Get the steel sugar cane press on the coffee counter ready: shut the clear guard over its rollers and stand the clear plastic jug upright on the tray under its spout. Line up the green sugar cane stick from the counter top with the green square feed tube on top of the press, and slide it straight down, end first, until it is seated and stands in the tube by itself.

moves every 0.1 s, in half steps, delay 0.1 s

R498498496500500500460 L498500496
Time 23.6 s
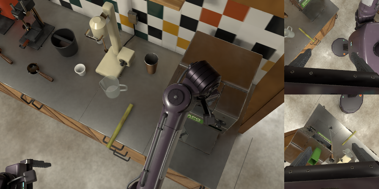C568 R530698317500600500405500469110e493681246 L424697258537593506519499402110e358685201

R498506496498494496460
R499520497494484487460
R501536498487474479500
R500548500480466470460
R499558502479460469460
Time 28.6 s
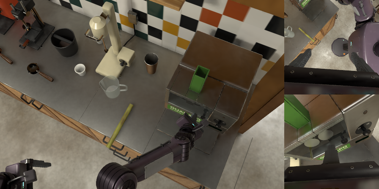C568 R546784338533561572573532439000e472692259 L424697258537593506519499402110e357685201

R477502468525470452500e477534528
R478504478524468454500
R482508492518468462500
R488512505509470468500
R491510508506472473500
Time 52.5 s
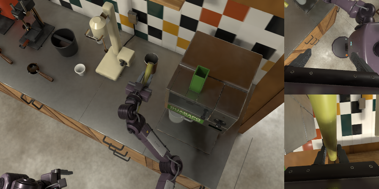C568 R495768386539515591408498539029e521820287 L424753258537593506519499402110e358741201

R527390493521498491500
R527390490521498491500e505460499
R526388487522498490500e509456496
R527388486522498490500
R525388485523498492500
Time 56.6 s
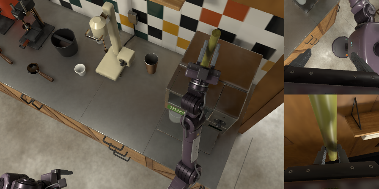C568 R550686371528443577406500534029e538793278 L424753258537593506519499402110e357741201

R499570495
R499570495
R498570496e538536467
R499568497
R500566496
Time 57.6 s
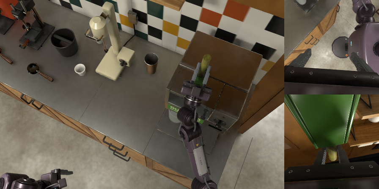C568 R550722371528443577406500534029e556811262 L424753258537593506519499402110e357741201

R500506496
R499504495
R498502496
hold
hold
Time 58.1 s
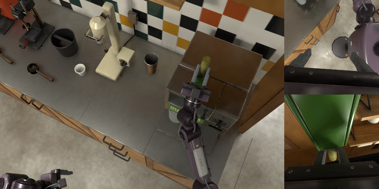C568 R550724370528442577406500534029e557811260 L424753258537593506519499402110e357741201

hold
R499502497500500500537
hold
hold
hold
hold
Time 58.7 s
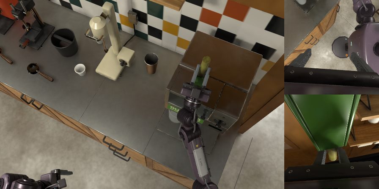C568 R550725371528442577406500534037e557811260 L424753258537593506519499402110e358741201

hold
hold
hold
R492496482
R485496461
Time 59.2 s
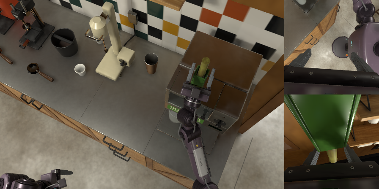C568 R550725370528442577406500534066e557811260 L424753258537593506519499402110e357741201

R478496439492500502500
R469494417480500507500
R467494409473500510500
R470496416473500510500
R474498429474500508500
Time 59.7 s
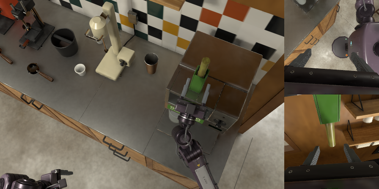C568 R543724351530456584406500534066e564805247 L424753258537593506519499402110e357741201

R479500449480500507500
R486500464485500505500e481504540
R493500480
R497498489496500500500
hold
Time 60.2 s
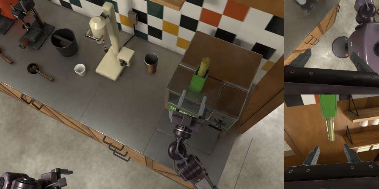C568 R539725341532469589406500534066e562805251 L424753258537593506519499402110e358741201

hold
hold
hold
R497498498
R496498500
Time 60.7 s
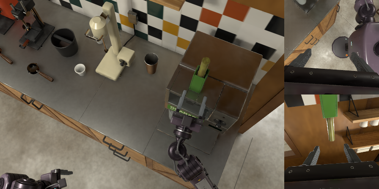C568 R539724341532469590406500534066e562805252 L424753258537593506519499402110e358741201

hold
hold
hold
hold
hold
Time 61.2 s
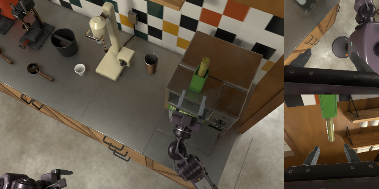C568 R539724342532469590406500534066e561805253 L424753258537593506519499402110e358741201

hold
hold
hold
hold
hold
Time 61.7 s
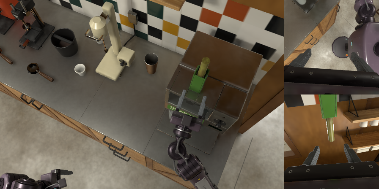C568 R539724342532469590406500534066e561805253 L424753258537593506519499402110e358741201

done
